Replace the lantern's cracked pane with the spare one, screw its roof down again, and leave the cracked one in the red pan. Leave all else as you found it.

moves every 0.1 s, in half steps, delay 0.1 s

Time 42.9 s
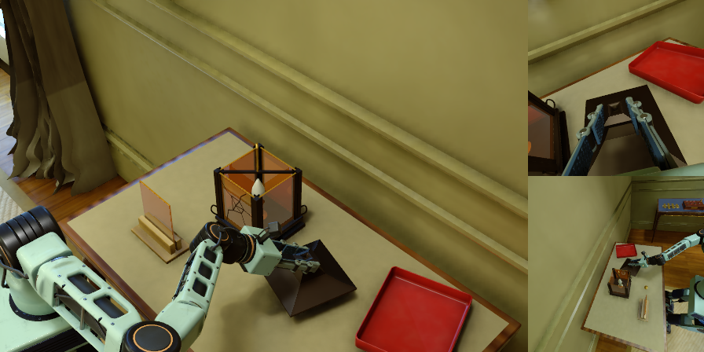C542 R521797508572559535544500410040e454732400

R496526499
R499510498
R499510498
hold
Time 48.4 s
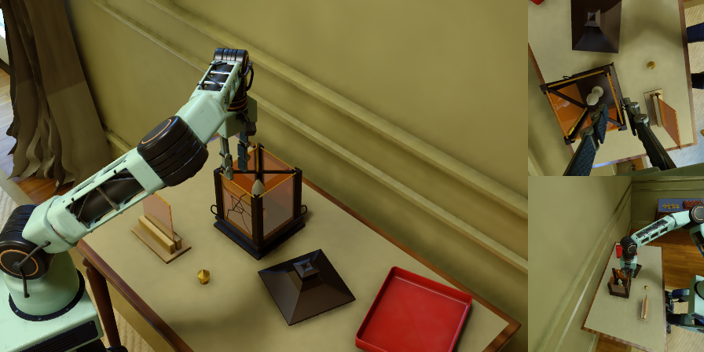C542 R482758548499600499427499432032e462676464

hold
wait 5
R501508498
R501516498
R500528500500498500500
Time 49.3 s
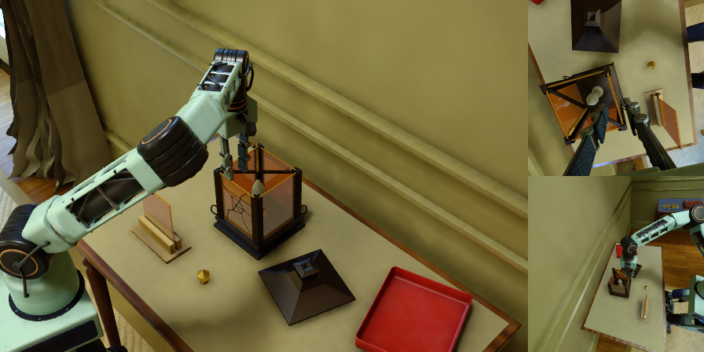C542 R482759548499600499427499431032e462677464

R499538502
R500546500
R500546500502500499500e511518497
R500536500e511518497
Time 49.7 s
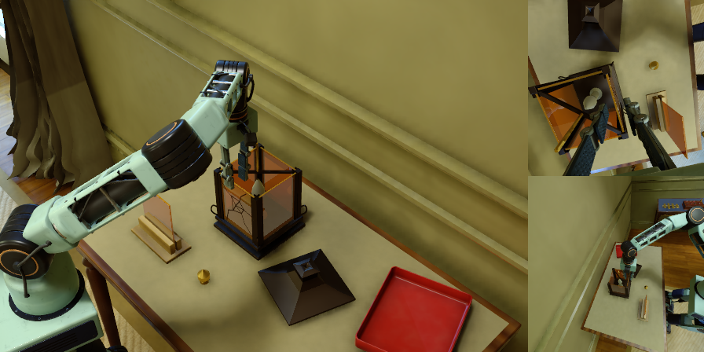C542 R482767548499600499428499431032e464679465

R500528500
R500518500
R500510500
hold
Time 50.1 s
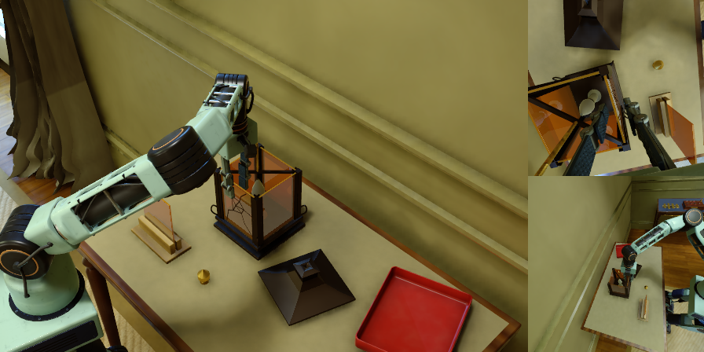C542 R481773548499600500428500431032e466682465

hold
R502500501500498500468
hold
R500500500
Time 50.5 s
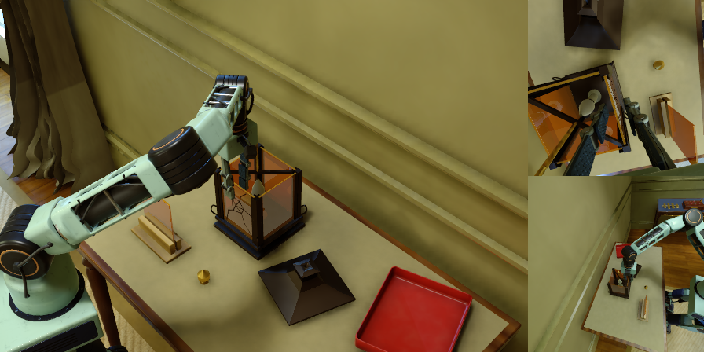C542 R482774548500600500428500430027e466682465

hold
hold
hold
hold
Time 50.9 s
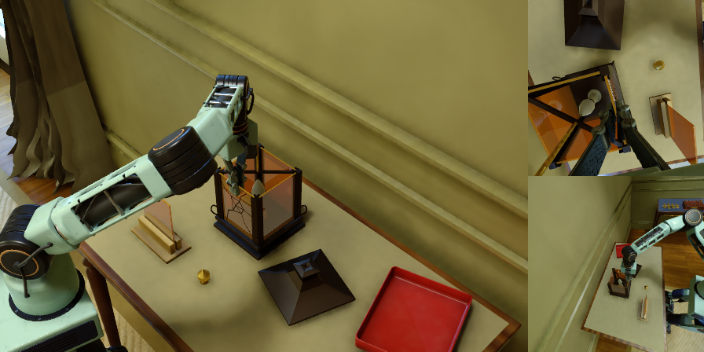C542 R482774548500600500428500430004e466682465

hold
R500494500
R500486500
R500470500
R500456500
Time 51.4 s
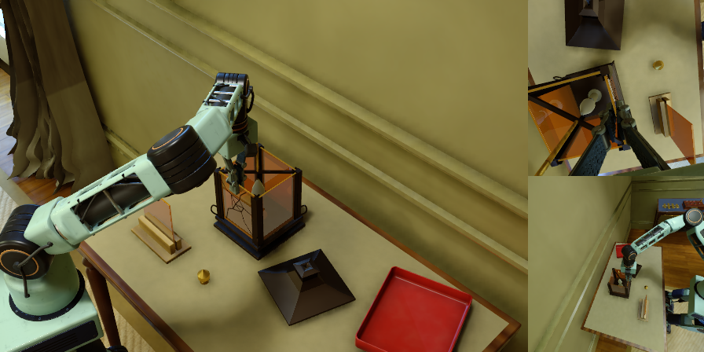C542 R482772548499600500428500430004e465681464

R500442500e487482494
R500434500e487482494
R501428498e484476498
R498426499e482474499
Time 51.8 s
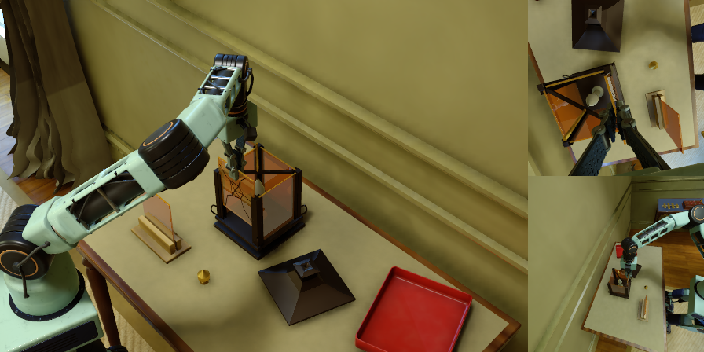C542 R482759548500600500428500430004e462677463

R498428499e483478502
R500428500e482480503
R500424500e482478503
R503428497500502500500e482480503
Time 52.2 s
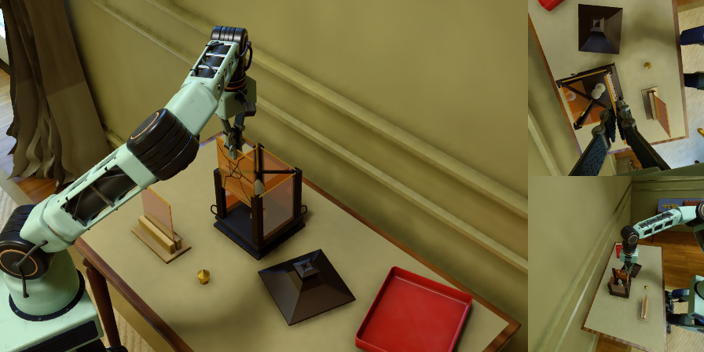C542 R482743548500600500428500430004e459672463

R512428487501506498500e482480497
R526430474501510498500
R546442455502514494500
R560458442504518493500e484486458
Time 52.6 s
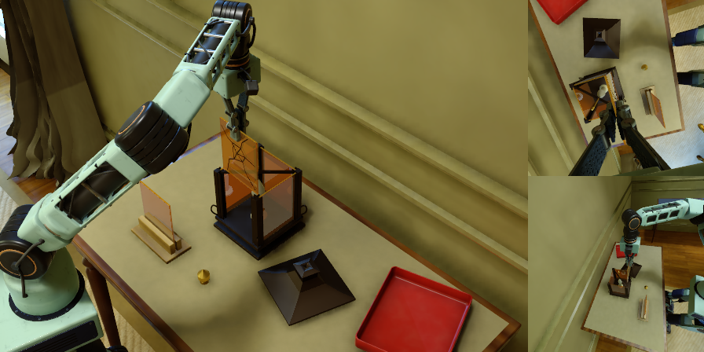C542 R486727544501600501425501434004e455668462

R572478428507520491500e488494445
R577496424507518489500e489498441
R579512422508516488500e490502439
R577520424508516486500e490506439
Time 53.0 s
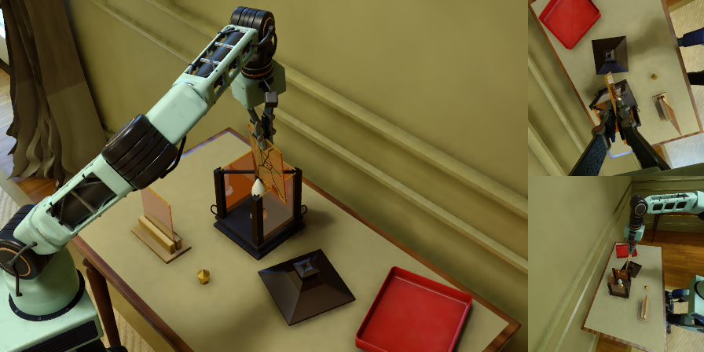C542 R501724529508600506417510445004e452666451

R577528424507514483500e488508439
R574532427507510483500e489512441
R573538429509508482500e489516441
R575542429509506482500e489520441
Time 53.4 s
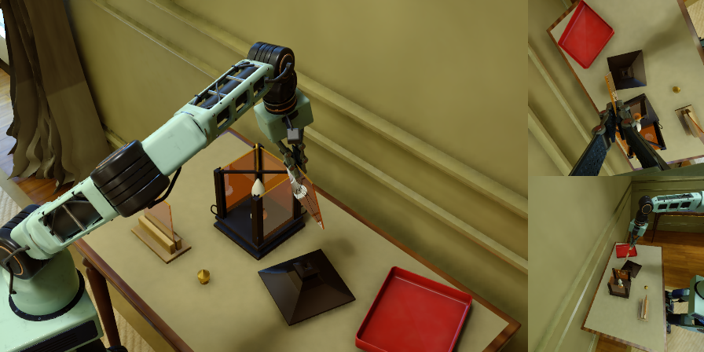C542 R518731512521597511414523454004e450668438

R573546431510504480500e491524442
R570550434510502480500e492528440
R570554434510498478500e492536438
R569558436511496476500e493542436
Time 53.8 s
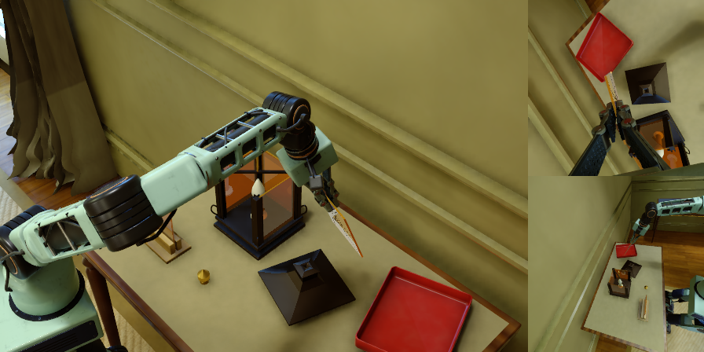C542 R536743496536591518419541459004e448675422

R567564438513494475500e495552436
R566564441513490477500e497560437
R563568443513488477500e499574437
R562572447515486475500
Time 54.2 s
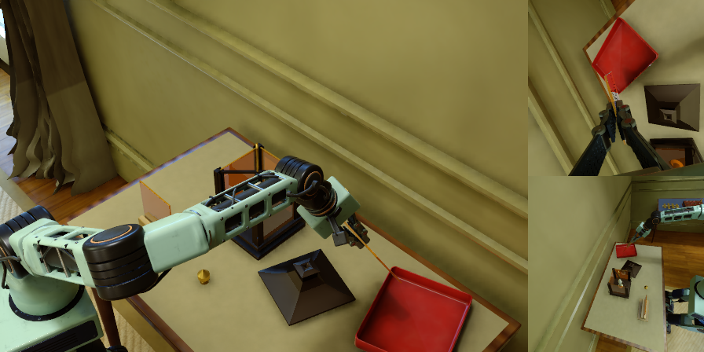C542 R549756484548583528428556458004e448685411

R559578450516484473500
R558578456518484474500
R553582465517484476500e500640454
R547582473517484478500
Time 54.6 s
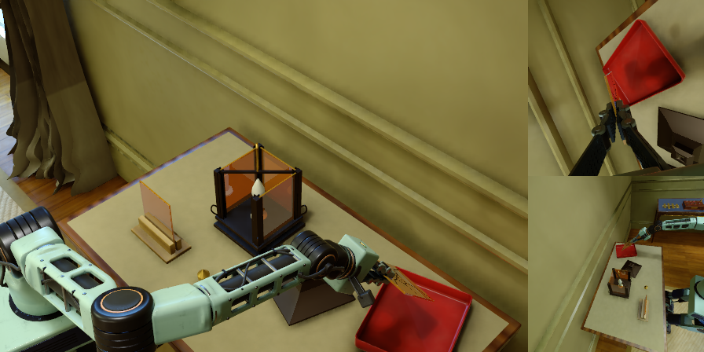C542 R562773474558568544445573459004e448706399

R533562484513488483500
R519542491510492488500
R509518498
hold
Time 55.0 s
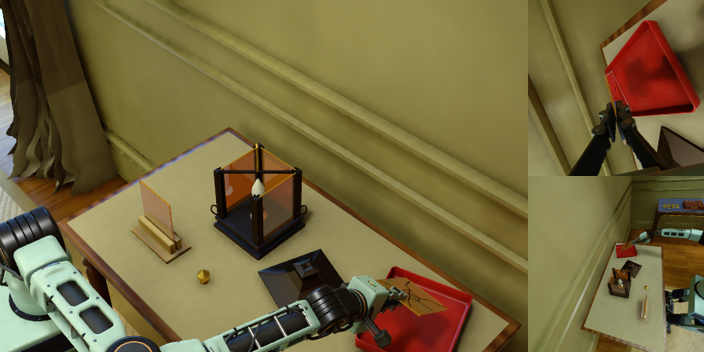C542 R568785471561557555457582462004e448734395

hold
hold
hold
R503506503
R511514507502500499500
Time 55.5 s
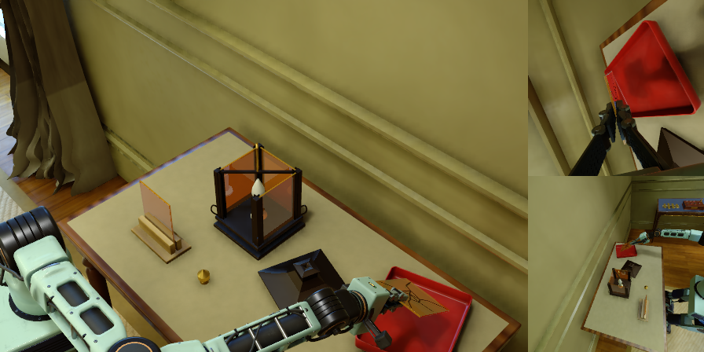C542 R568785471561558555457582461004e448733395

R517528513
R523538515
R522540517e517534521
R517536513501500498500
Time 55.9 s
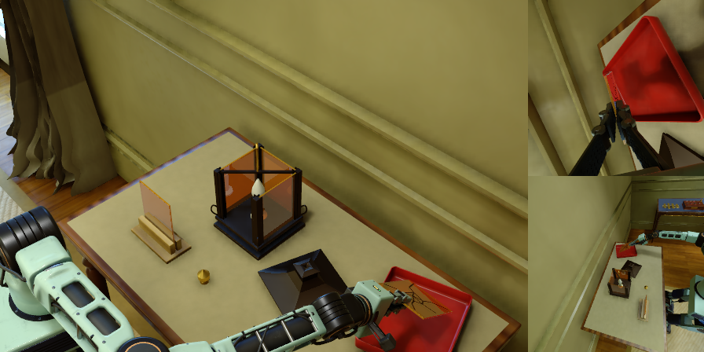C542 R572791474561557555457582462004e451738398

R511526507
R504518501
hold
R500502500500500500516
